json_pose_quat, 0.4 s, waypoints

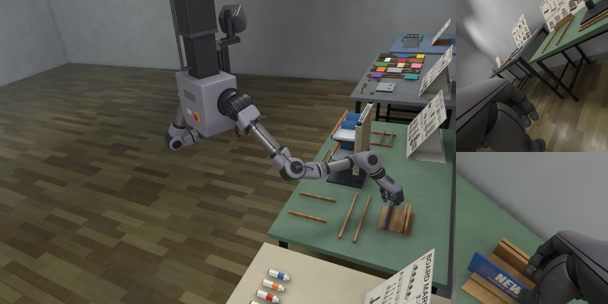R 484 -680 89, 0 0 -100, 51 -86 0, 22, tips 15 28 124, 22 65 125, 5 65 126, -11 40 66, -27 38 60. L 352 305 84, 26 11 -96, -96 12 -24, 27, tips 15 -26 124, 22 -68 125, 5 -67 125, -11 -40 66, -27 -38 59. Base. Camera -662 -1440 1095, 40 78 -49, 86 -50 -10
{"right": {"position": [0.484, -0.680, 0.089], "rotation": [0.001, 0.964, 0.265, -0.001], "gripper": 0.022, "thumb": [0.015, 0.028, 0.124], "index": [0.022, 0.065, 0.125], "middle": [0.005, 0.065, 0.126], "ring": [-0.011, 0.040, 0.066], "little": [-0.027, 0.038, 0.060]}, "left": {"position": [0.352, 0.305, 0.084], "rotation": [0.133, -0.663, 0.735, -0.045], "gripper": 0.027, "thumb": [0.015, -0.026, 0.124], "index": [0.022, -0.068, 0.125], "middle": [0.005, -0.067, 0.125], "ring": [-0.011, -0.040, 0.066], "little": [-0.027, -0.038, 0.059]}, "base": [0.000, 0.000, 0.000]}

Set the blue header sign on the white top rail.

{"right": {"position": [0.484, -0.682, 0.056], "rotation": [0.006, 0.965, 0.261, 0.000]}, "left": {"ring": [-0.012, -0.040, 0.066]}}
